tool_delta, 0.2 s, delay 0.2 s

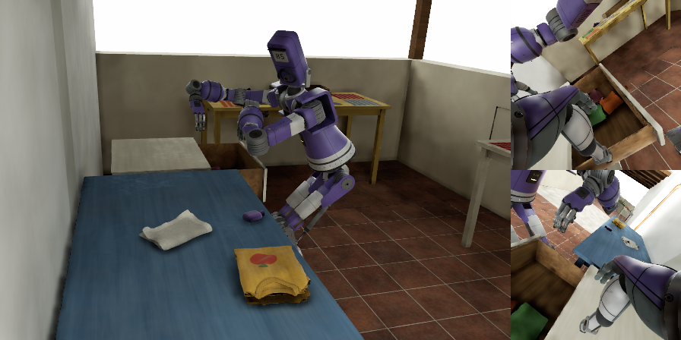R -272 598 2428, 0 100 0, 32 0 -95, 80, tips 15 -1 124, 21 94 125, 4 94 125, -13 95 122. L -17 628 2292, 0 100 0, 29 0 -96, 81, tips 15 1 124, 21 -95 126, 4 -95 125, -12 -96 122. Base. Camera 1560, 1 32 95, 100 -5 0

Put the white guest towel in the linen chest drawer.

R500500500500500500501t500500500i500500500m500500500r500499499 L500500500500500500501t500500501i500500500m500500500r500500500 B506561501
